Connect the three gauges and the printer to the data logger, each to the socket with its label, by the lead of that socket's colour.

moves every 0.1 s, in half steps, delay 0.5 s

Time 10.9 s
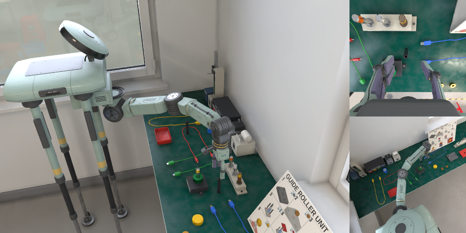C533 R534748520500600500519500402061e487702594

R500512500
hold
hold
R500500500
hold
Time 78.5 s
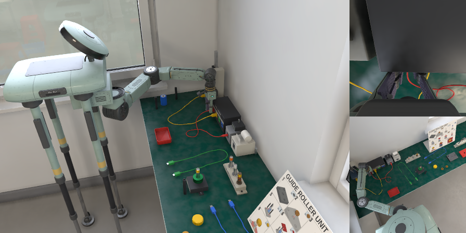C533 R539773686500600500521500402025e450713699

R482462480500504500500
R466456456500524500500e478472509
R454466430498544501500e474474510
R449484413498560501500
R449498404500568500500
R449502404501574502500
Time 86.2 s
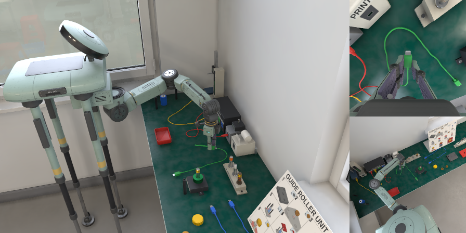C533 R532768588500600500463500407017e481704663

R523506506499482498500
hold
hold
hold
R511498501500498500500
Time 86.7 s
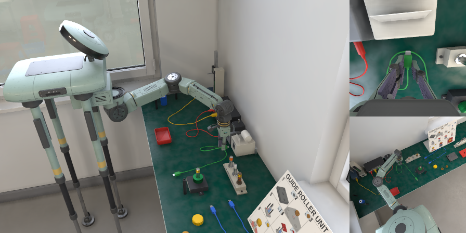C533 R549772592500600500514500401017e485706656

R522500504500496500500
R524500503
R520500505
R516500504
R515500502
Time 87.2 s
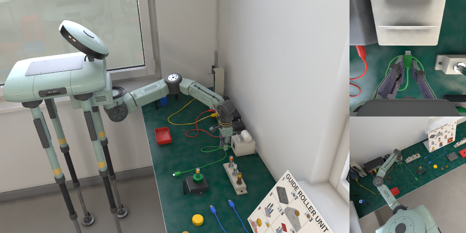C533 R551773592500600500519500402017e486706655

R518500503501500498500
R524500505
R526500505502500493500
R524500505502500491500
hold
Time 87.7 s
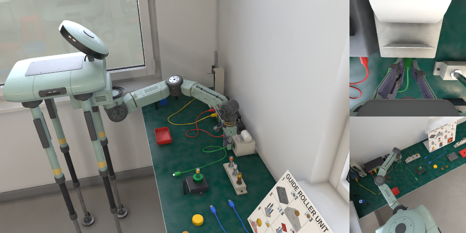C533 R556773593500600500520500402017e487708652

hold
R511500503499498496500
R504500501499498498500
R500500500
R498500499
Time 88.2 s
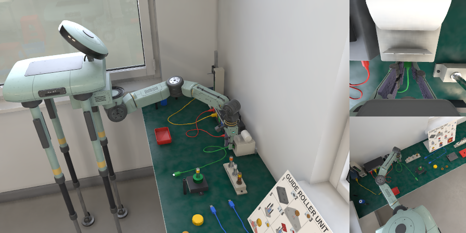C533 R557773593500600501520501402017e488709650

Re497492503
hold
hold
R500500500498500501517
hold
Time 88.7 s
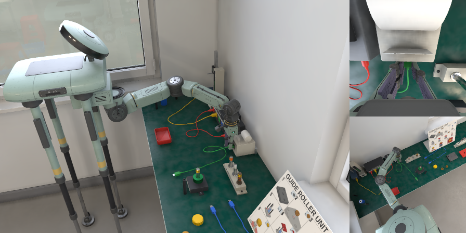C533 R557773593500600500520501402017e488709650

hold
hold
hold
hold
hold
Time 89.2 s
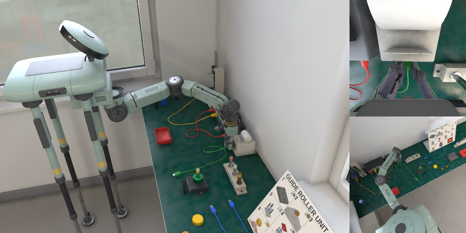C533 R557773593500600500520500402020e487708651

hold
R488480495
R474462489500506500500
R456458477500530500500
R439470468500558500500e489478518
R431486464500574500500e490486517
R435494465501578502500e493494512
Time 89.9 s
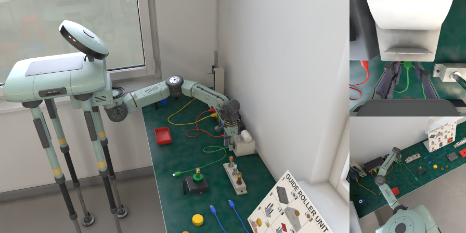C533 R557773593500600500521500402034e487708651

R438500466501580502500e498502507
R440504466500580500500e498504507
R443506469500580500500e500508506
R443504469501580502500e501506502
R445502470501580502500e502508499
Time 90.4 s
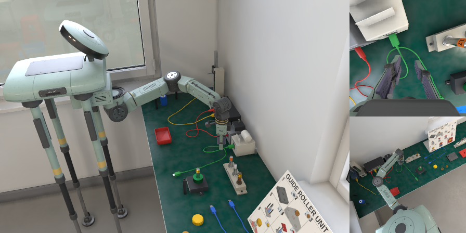C533 R543765586501600500479500402034e485703655

R447504470500578500500e502508499
R447504470500580500500
R447504470501580502500
R445504468501580502500e506512492
R445502470500578500500e505506490
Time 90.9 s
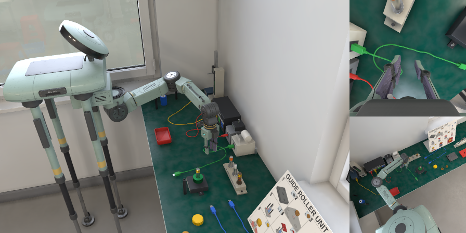C533 R528766578500600500419500441034e484704657

R443502469500580500500e507508488
R443504469501580502500e508512485
R440506466501580502500e510512478
R437506464500580500500e510510478
R435506465500578500500e511510474
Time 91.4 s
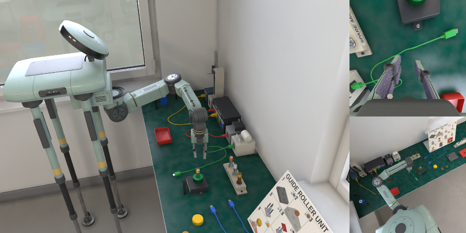C533 R514767570500600500400500510034e485707656

R435510465501572502500e512514469
R445516468501554502500e511516474
R455520476498534501500e508512477
R475512486498516501500
hold
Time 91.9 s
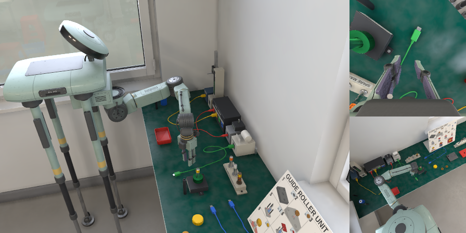C533 R498768561501600500433500574034e487709651

hold
hold
R500514500
R500530500500502500500
R499540498
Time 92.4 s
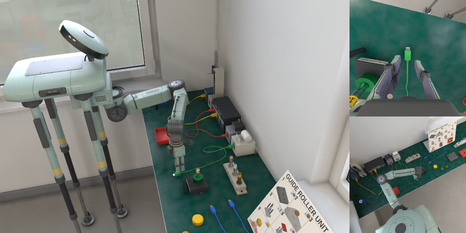C533 R486771555500600500463500593034e490712645

R502538499
R500532500
R500524500
R500512500
R500504500
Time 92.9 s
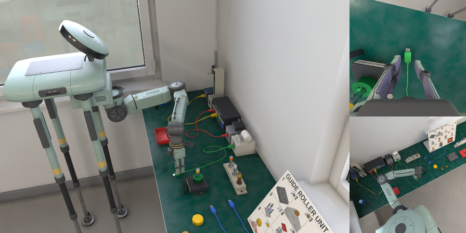C533 R486775555500600500464500593034e490714645

hold
hold
R500500500500500500466
hold
hold
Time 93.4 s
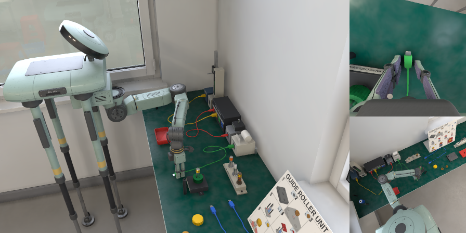C533 R486781554500600500464500593034e490718645

hold
hold
hold
hold
hold
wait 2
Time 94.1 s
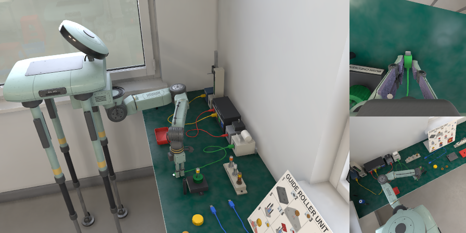C533 R486781554500600500464500593018e490718645

R501480512e495484512
R503456526500496500500e490470522
R508430541500482500500e483460540
R508418550501468502500e478456546
R509410554502458501500e473450552
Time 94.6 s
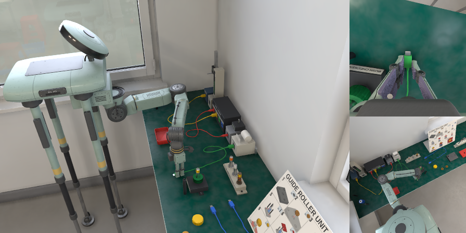C533 R486782554500600500464500593017e490718645

R508408554502456501500e470450548
R508404556500452500500e464446548
R508406556500452500500
R508408556501450502500
R508408556502448501500e457448540
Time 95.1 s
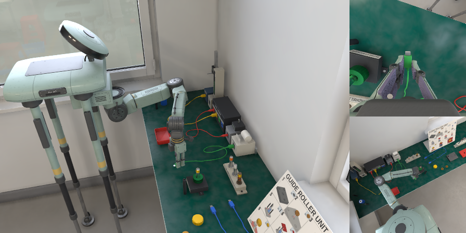C533 R488768562500600499453501588017e487710653

R511406557502444501500e452440535
R509408558501444502500e449444534
R510414564500444500500e446452537
R511422572502442499500e442456538
R512440584501442502500e438468543
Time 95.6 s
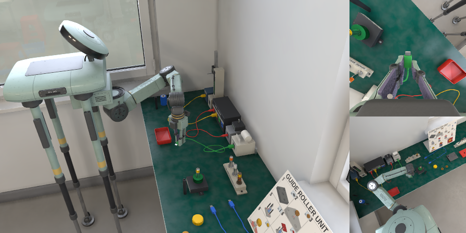C533 R490744577500600499420501561017e478697666

R515462596501440502500e434480551
R517494601500440500500e431496558
R514524598502442499500e435508555
R513550594502440499500e438516552
R513566588500438500500e441520548
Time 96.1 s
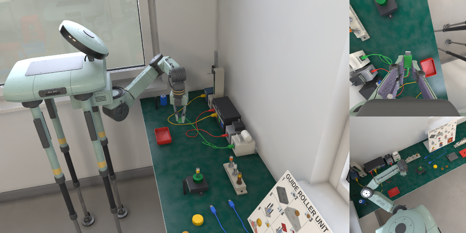C533 R492720593500600499401500513017e464684676

R514574577500442500500e449522540
R518580574500442500500e456522534
R522580569502442499500e466522527
R530580566502442499500e475520520
R539578562500446500500e489522514
